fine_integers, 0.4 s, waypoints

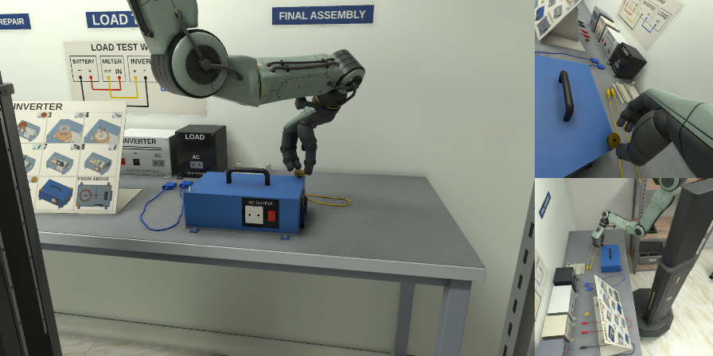R 483 286 111, 0 0 -100, -26 97 0, 29, tips 12 32 148, 31 80 149, 8 81 150, -13 49 80. Base. Camera 170 -611 381, 24 92 -30, 97 -25 0
48348,28591,11130,-4090,31136,-17,2926,1156,3218,14812,3120,8016,14947,814,8093,14957,-1347,4855,7953,0,0,0

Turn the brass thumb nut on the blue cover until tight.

46223,28106,10974,-4072,31174,-43,3463,2242,2742,14915,3123,8098,14948,810,8114,14952,-1349,4805,7931,0,0,0
